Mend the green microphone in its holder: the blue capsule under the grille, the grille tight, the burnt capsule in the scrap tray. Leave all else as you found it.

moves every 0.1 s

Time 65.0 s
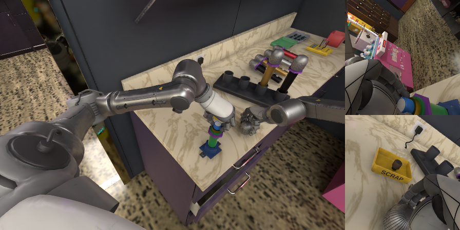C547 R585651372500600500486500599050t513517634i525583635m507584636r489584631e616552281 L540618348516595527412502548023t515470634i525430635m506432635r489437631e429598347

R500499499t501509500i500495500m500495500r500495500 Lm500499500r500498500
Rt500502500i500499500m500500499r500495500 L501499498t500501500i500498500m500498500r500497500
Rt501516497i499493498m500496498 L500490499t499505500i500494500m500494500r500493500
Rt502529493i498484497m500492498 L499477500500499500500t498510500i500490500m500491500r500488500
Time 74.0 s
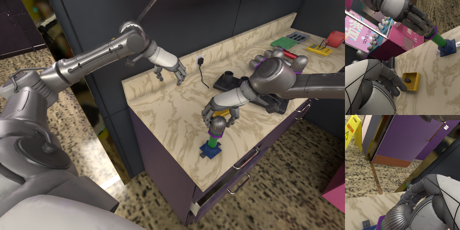C547 R541616348500600499401500515050t513517634i526582635m507583636r489576631e612531283 L496604396508595530402502521060t512487634i525411635m506411635r489411631e399577341

R500500498501492500500t500499500i500502500m500502500r500503500
R500499499501478500500t499495500i500506500m500506500r500507500
R500499499500460500500t499494500i499506500r500510500
R500499499500449500500t500497500i499504500m500503500r500509500
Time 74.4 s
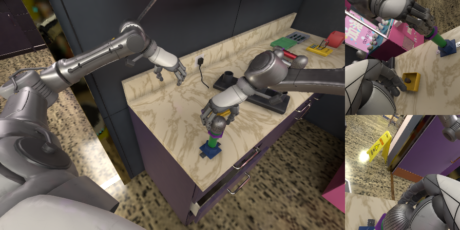C547 R541616348500600500404500473060t512512634i526588635m507589636r489585632e607536287 L496604396508595530402501521060t512487634i525411635m506411635r489411631e399577341

R499499499500446500500t500501500i499500500m500499500e452517528
R499499498500446499500
R500498498500447499500
R500498497500446499500
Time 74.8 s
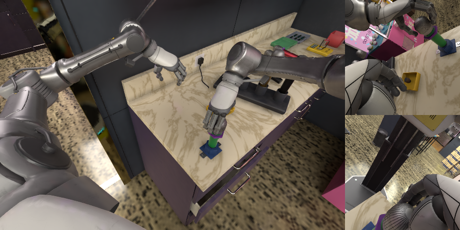C547 R541616348499600501451500413058t513514634i525588635m507588636r489588632e588541297 L497604396508595530402502521060t512487634i525411635m506411635r489411631e399576341

R500498497500446498500
R500499498500446498500 L501499498
R499499498500447499500
R500498498500447499500e467483504
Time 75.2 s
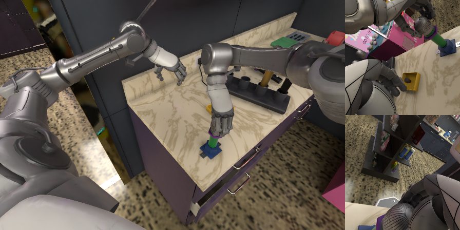C547 R541616347498600500527501404058t513514634i525588635m507588636r489588632e571539301 L497604396508595530402502521060t512487634i525411635m506411635r489411631e399577341

R501498498500446498500
R501498498500446498500
R500498498501447499500
R500498498501447500500e494467494
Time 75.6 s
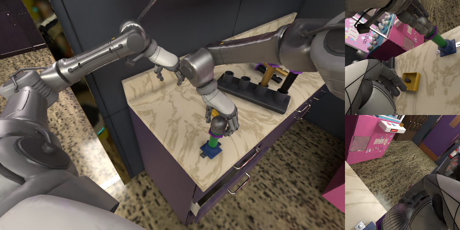C547 R541616347499600500588501452058t513514634i525588635m507588636r489588632e564527301 L497604396508595530402502521060t512487634i525411635m506411635r489411631e399577341

R501498498500446500500
R501498498500447499500
R500498498500447499500
R500498498500447500500
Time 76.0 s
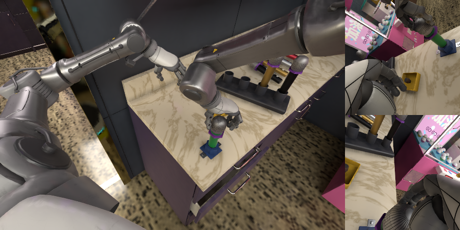C547 R541616347500600499595500530058t513514634i525588635m507588636r489588632e567513297 L497604396508595530402502521060t512487634i525411635m506411635r489411631e399577341

R500498498500448501500
R500499498501448501500e525481487
R501499499501448500500
R501499498500448500500
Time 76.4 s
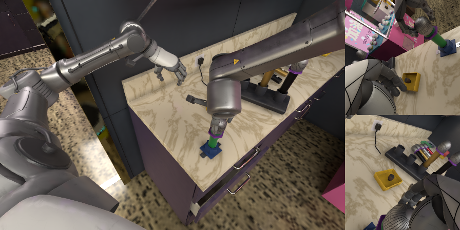C547 R541616348501600500546500589058t513514634i525588635m507588636r489588632e577504291 L497604396508595530402502521060t512487634i525411635m506411635r489411631e399577341

R501499498500449501500
R502499498501463501500
R502499499501484501500
hold
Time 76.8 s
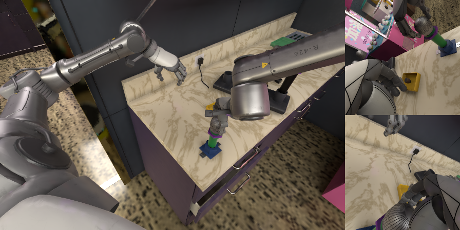C547 R541616348501600500504500600058t513514634i525588635m507588636r489588632e588503286 L497604396508595530402501521060t512487634i525411635m506411635r489411631e399577341

hold
hold
hold
hold
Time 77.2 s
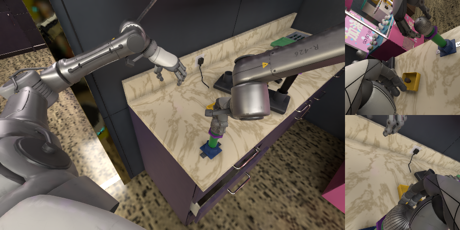C547 R541616348500600500505500600058t513514634i525588635m507588636r489588632e589503286 L497604396508595530402502521060t512487634i525411635m506411635r489411631e399577341

R503500498
hold
hold
Rt500501500i500499500m500498499r500499500
Rt501505500i500496500m500495499r500496500
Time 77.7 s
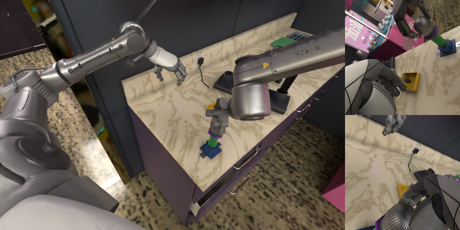C547 R542616348500600500505500600056t513514634i525587636m507586635r489587632e589503286 L497604396508595530402502521060t512487634i525411635m506411635r489411631e399577341

R501499498500501500500i500495500m500494500r500495500
R501499498500502500500t501505500i500495500r500495500
R500499499500505500500t500499500i500495500m500495500r500495500e493500503
R500499499500511500500t500508499m499498499r500495500
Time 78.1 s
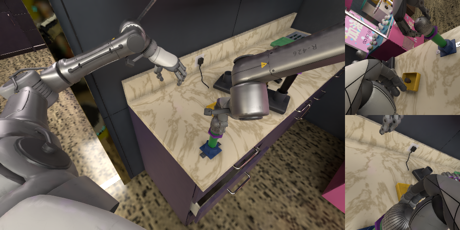C547 R542616348500600500511500599049t513516634i525582636m507581636r489581632e588503287 L497604396508595530402502521060t512487634i525411635m506411635r489411631e399577341

R500500498500527500500t502525495i499488498m499494498
R500500498500544500500t504540488i498481495m499490497e469508515
R500499499500552500500t504542486i498477494m500488497
R499499499500553499500t504541486i498475493m500486496r500499500
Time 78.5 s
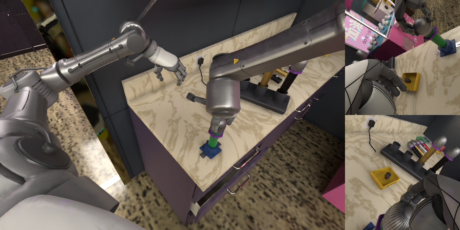C547 R542617348499600500568501574045t514521634i526582636m506582635r489578632e578505291 L497604396508595530402502521060t512487634i525411635m506411635r489411631e399577341

R500499499500553499500t503538488i497475494r500497500
R501499499500554500500t503534490i497478495m500487497
R501499499500554500500t502529492i497482496m500489497
R501499498500553499500t501524495i498485497m500491498e480531513
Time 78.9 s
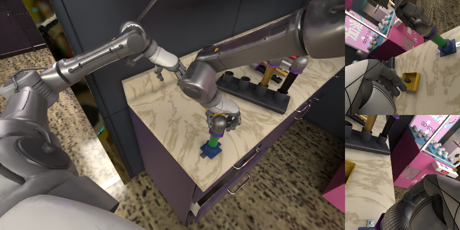C547 R542616348500600500600500504045t514520634i525582636m506582635r489575632e568515297 L497604396508595530402501521060t512487634i525411635m506411635r489411631e399577341

R500500498500553499500t501520496i499487497m500493498
R500499499500554500500t500517497i499488498
R501499499500554500500t500516497i499489498
R502500499500554500500t501520496i498488498
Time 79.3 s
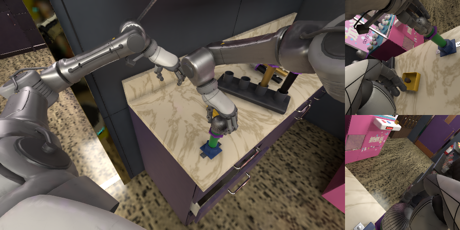C547 R542616347500600500573500432046t513519634i525582635m506581635r489575632e564528301 L497604396508595530402502521060t512487634i525411635m506411635r489411631e400577341

R502499498500553500500t501526494i498485497m500491498
R501499498500553500500t502530493i498483497m500490498
R501499498500554500500t502531492i498482496
R502499498501554500500t502530492e528518496
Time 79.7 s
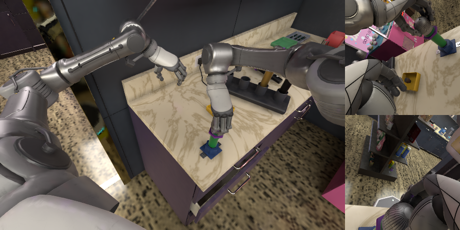C547 R541616347501600500503500400046t514520634i525582635m506581635r489575632e571540301 L497604396508595530402502521060t512487634i525411635m506411635r489411631e399577341

R503499498501554501500t501529492
R503499498500554501500t501528493
R502499498500554501500t501526494i498483497e546500485
R502499498500554501500t501525494m500491498
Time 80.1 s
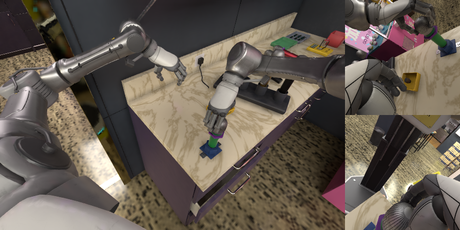C547 R541616347501600500431500427046t514520634i525582636m506581635r489575632e588541297 L497603396508595530402502521060t512487634i525411635m506411635r489411631e399576341

R501499498501554501500t500523495i499485497
R501499498501554501500t500522495
R502499498501554501500t500521495i499486497m501492498
R502499498501551501500t500521496
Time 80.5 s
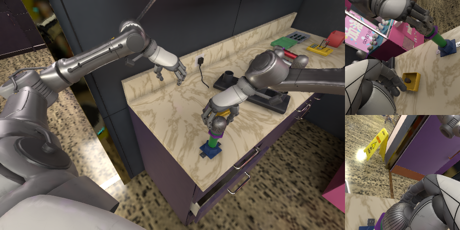C547 R541616348501600500400501497046t514520634i526582635m507581635r489575632e608535287 L497603396508595530402502521060t512487634i525411635m506411635r489411631e399576341

R501498498501533501500t500522495
Rt500525494i498485497m500491498
Rt500526494i498484497
R501499499t500527494
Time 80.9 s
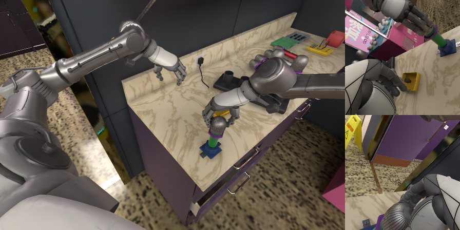C547 R541616348500600500401500516046t514520634i526582635m507581635r489575632e612531283 L496603396508595530402502521060t512487634i525411635m506411635r489411631e399576341

Rt500524494i498485497
Rt500511498i499493499m500496499
Rt500499500i500501500m500500501
Rm500501500r500501500
R500499498500499500500i500501500
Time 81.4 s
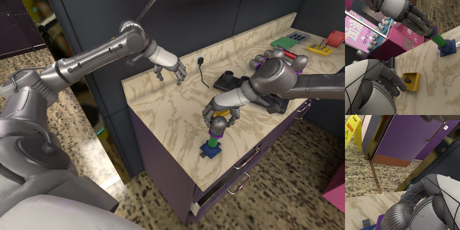C547 R541616348500600500401500516049t513518634i526583635m507582636r489575632e613531283 L497603396508595530402502521060t512487634i525411635m506411635r489411631e399576341

R500499498500496500500t500500499i500501500m500501499r500502500
R500499499500492500500t500499500i500502500m500502500r500503500
R501499499500478500500t499495500i500505500m500505500r500507500
R501500498500460500500t499496500i499504500r500509500
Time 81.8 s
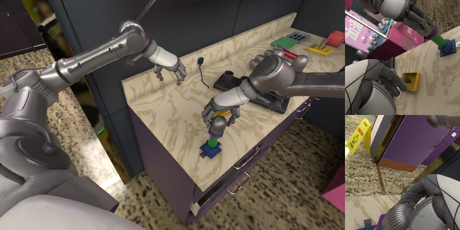C547 R541616348500600500400500500054t513516634i526586635m507585635r489580632e611534285 L497603396508595530402502521060t512487634i525411635m506411635r489411631e399576341

R500500498500450500500i499502500r500509500
R499500499500447499500e450516530
R499499499500446499500t500501500
R499498498500446499500
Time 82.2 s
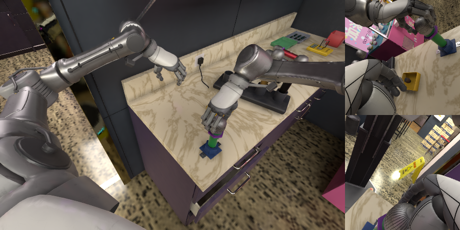C547 R542617348499600501428500431059t513513634i525588635m507588635r489588632e593541295 L496604396508595530402501521060t512487634i525411635m506411635r489411631e399576341

R500499497500446499500
R500499497500446499500
R500498498500447498500m499500500
R500499498500447498500
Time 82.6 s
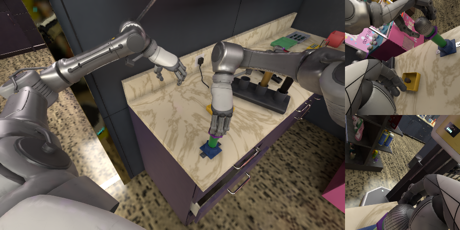C547 R542616348499600500499500400058t513514634i525588635m507588635r489588632e574541301 L497604396508595530402501521060t512487634i525411635m506411635r489411631e399576341

R500499498500447498500e466480503
R500499497500446499500
R500498498500446499500
R501498498501446499500
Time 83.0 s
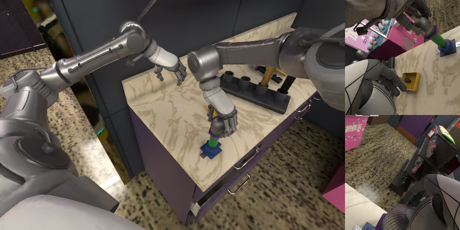C547 R542617347499600500570500429058t513514634i525588635m506588635r489588632e565530301 L497604396508595530402502521060t512487634i525411635m506411635r489411631e399577341

R501498498501447499500
R501498498500447500500
R500499498500447500500
R500499498501447500500
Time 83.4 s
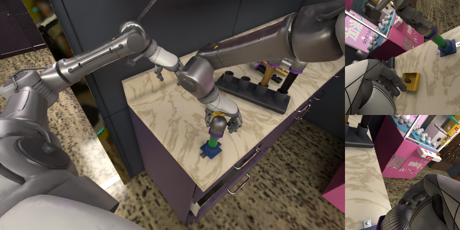C547 R542617348500600500600500500058t513514634i525588635m506588635r489588632e566517298 L497604396508595530402502521060t512487634i525411635m506411635r489411631e399577341

R500498498501447500500
R501498498500448500500e519477488
R501498498500448500500
R501499498500448500500
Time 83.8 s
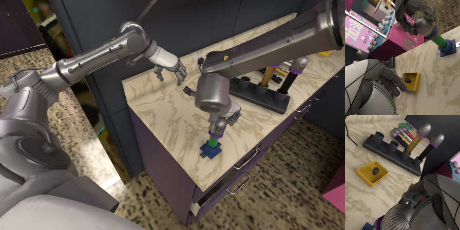C547 R542617348500600499570500571058t513514634i525588635m506588635r489588632e575506293 L497604396508595530402502521060t512487634i525411635m506411635r489411631e399577341

R501499499501447500500
R501499499501448501500e537496485
R501499498500463501500
R501499498500485501500
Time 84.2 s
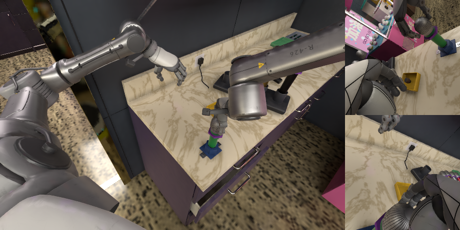C547 R541617348501600500507500600058t513514634i525588635m506588635r489588632e588503287 L497604396508595530402502521060t512487634i525411635m506411635r489411631e399577341

hold
hold
hold
hold
